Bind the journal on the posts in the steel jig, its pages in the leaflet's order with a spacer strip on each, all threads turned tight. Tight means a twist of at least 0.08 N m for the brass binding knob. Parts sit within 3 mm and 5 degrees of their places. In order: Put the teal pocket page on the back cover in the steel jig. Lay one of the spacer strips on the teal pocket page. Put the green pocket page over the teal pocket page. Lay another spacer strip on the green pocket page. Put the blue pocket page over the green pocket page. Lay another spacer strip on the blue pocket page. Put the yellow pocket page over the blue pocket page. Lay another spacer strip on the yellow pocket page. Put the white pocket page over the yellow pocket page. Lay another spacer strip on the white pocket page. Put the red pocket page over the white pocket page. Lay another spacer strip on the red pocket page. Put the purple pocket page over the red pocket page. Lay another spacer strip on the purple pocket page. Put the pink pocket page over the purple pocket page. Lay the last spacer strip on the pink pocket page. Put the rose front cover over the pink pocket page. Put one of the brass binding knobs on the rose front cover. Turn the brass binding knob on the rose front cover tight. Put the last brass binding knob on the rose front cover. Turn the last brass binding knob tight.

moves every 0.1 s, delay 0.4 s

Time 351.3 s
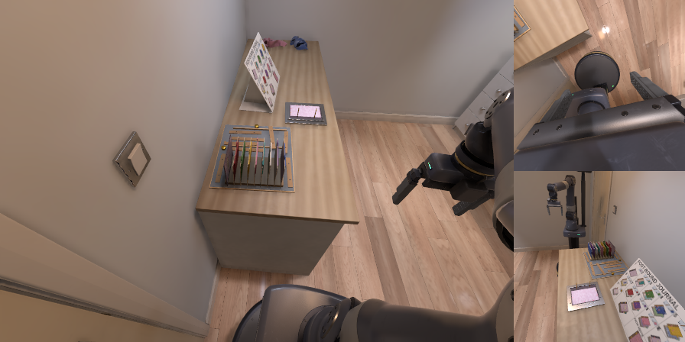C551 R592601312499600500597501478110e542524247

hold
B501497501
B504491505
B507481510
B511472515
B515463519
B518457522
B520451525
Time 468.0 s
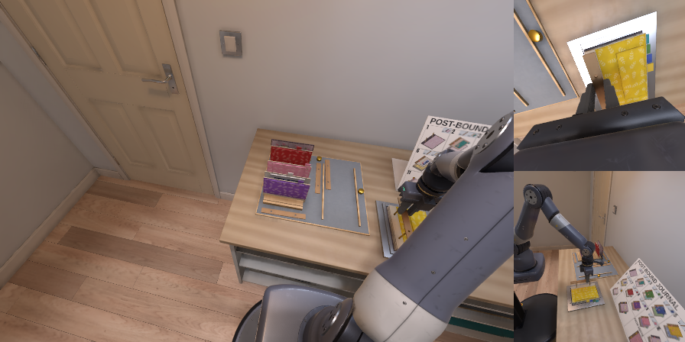C551 R624661340500600499598500479019e584543295

R500504500
R500504499
R500504499
hold
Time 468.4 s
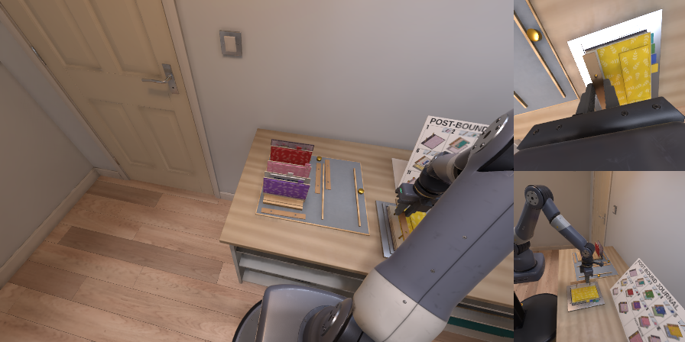C551 R623663340500600499598500479019e584544296

hold
hold
R499510499
R499519499
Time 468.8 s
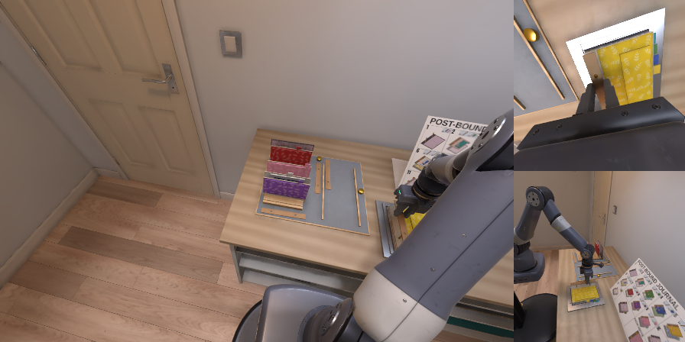C551 R624665340500600499598500479019e585545297

R500519500
R500512500
R499506499
hold
hold
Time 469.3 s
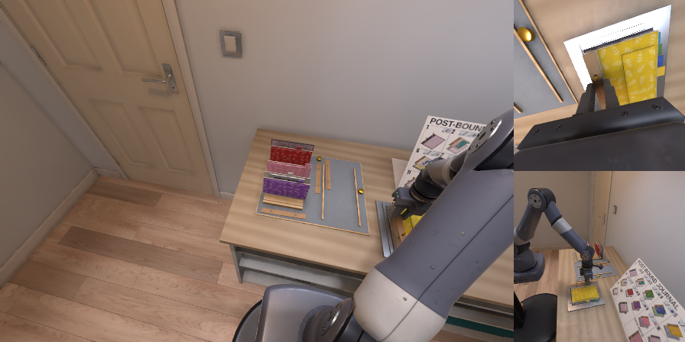C551 R623671340500600499598500479019e588548299

hold
R500499499500500500510
R500499499500500500508
hold
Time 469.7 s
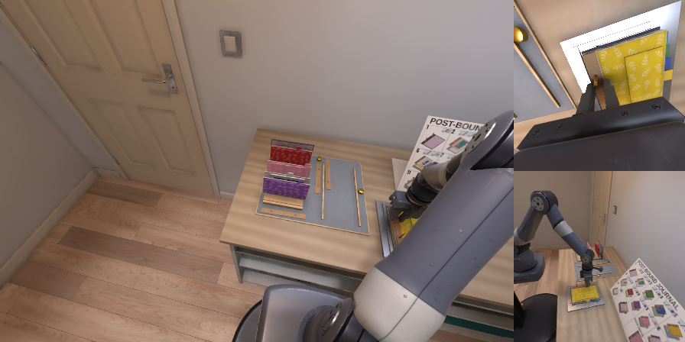C551 R623673340500600499598500479019e588549300

R500500500
hold
hold
hold
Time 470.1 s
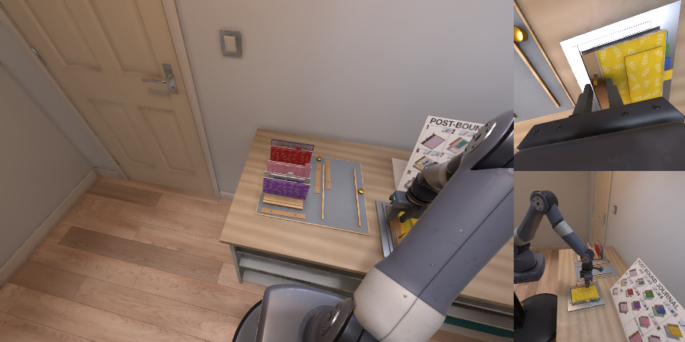C551 R623673340500600499598500479027e588549300

R500476499
R498454500501499500488
R489453503503494501500
R479466507505489503500
R474478509506486504500
R471487510507483505500
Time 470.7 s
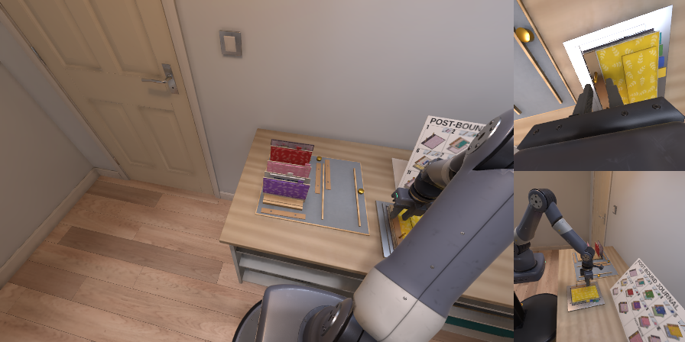C551 R623666340500600499598500479027e587547298

R470491510508483505500
R471492510508483505500
R471492510507483505500
R471491510507484505500
